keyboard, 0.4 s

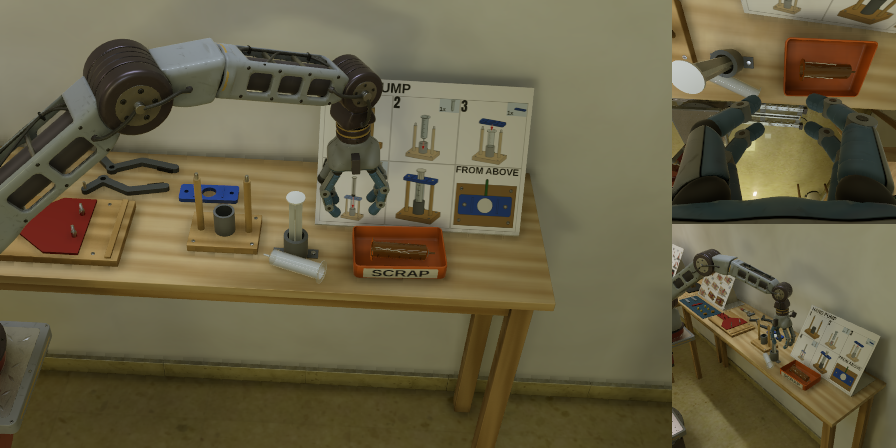R 72 1058 1204, 5 100 -4, 100 -5 8, 49, tips 18 -33 147, 18 33 147, -18 33 147, -18 -33 146. Base. Camera 1228, 3 68 73, 100 -4 0

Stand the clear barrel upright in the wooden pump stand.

> a16 f1 s13 i2 e41
